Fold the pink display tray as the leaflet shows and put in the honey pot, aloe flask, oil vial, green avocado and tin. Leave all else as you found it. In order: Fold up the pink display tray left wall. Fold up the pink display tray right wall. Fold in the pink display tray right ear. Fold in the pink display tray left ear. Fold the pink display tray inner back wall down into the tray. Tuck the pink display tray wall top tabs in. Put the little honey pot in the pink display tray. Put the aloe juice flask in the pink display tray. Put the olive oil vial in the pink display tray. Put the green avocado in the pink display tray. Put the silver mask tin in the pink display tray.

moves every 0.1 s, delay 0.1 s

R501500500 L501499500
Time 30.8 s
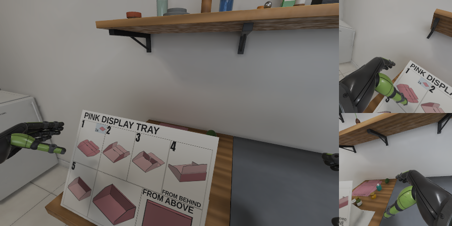C524 R576554294441555560550466580096t515488623i521606624m504606625r487607622l472604602e627593207 L429558340573541555554516417096t515512623i521394624m504394625r487393622l472396602e403613262 E532524

R501498500 L501498500
R501494500e500494500 L501493500e500494500
R501488501e500487500 L501487501e500487500
R501482501e500482500 L501481501e500482500
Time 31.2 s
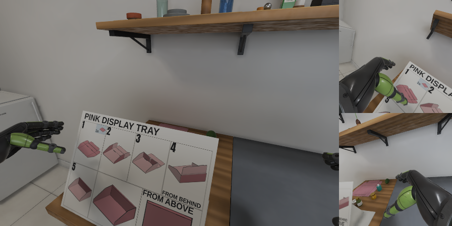C524 R576554294441555560550466580096t515488623i521606624m504606625r487607622l472604602e628593208 L429558340573541555554516417096t515512623i521394624m504394625r487393622l472396602e402613262 E532524

R501477500e501478502 L501477501e498478501
R501474500e501476504 L501474500e497475503
R501477500e501478502 L501477500e499478502
R501480501e500480500 L501479500e500480500
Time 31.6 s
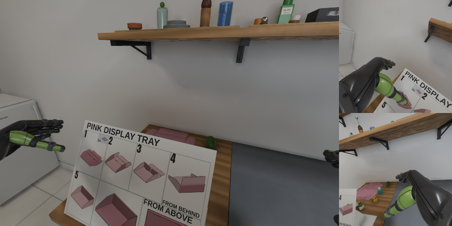C524 R576552294441555560550466580096t515488623i521606624m504606625r487607622l472604602e628592209 L429556340573541555554516417096t515512623i521394624m504394625r487393622l472396602e401612263 E532524

R501480500e500480499 L501479500e500480500
R501479500e500480500 L501479500e500480500
R501481500e500481499 L501481500e501481499
R501481500e500481499 L501480500e501481500
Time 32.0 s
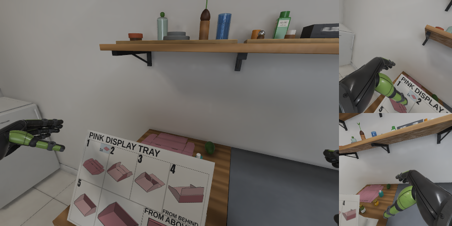C524 R576552294441555560550466580096t515488623i521606624m504606625r487607622l472604602e628592208 L429557340573541555554516417096t515512623i521394624m504394625r487393622l472396602e401612263 E532524

R501480500e500480500 L501479500e500480500
R501479500e500480500 L501479500e500480500
R501480500e500481500 L501480500e501481499
R501480500e500481499 L501480500e501480499
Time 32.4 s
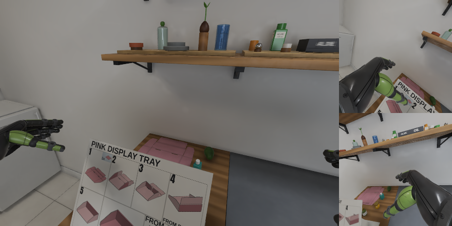C524 R576552294441555560550466580096t515488623i521606624m504606625r487607622l472604602e628592208 L429556340573541555554516417096t515512623i521394624m504394625r487393622l472396602e401612263 E532524

R501480500e500480499 L501479500e500480500
R501480500e500480500 L501479500e500480500
R501481500e500481499 L501481500e501481499
R501485500e499484497 L501485500e503484497
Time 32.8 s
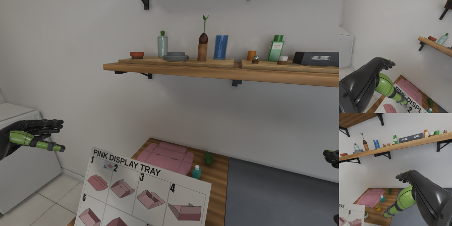C524 R576552294441555560550466580096t515488623i521606624m504606625r487607622l472604602e628592208 L429557340573541555554516417096t515512623i521394624m504394625r487393622l472396602e401612262 E532524

R501491499e498490496 L500490500e504490497
R501496499e499496498
L501498499
hold
